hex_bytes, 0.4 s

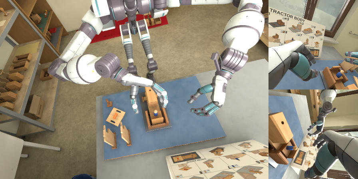R -28 558 251, 18 64 -75, 98 -9 16, 100, tips 22 0 153, 30 118 155, 6 121 154. L 174 621 269, -76 64 -12, -16 0 99, 23, tips 21 -36 153, 30 -80 155, 6 -80 155. Base. Camera 771, -14 84 52, 99 17 0

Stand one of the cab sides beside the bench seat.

5FD4198CD85F84779A6D78018A98037FF7577FD8017537FF800800800800800800CE4800800800800800800800800800800800800
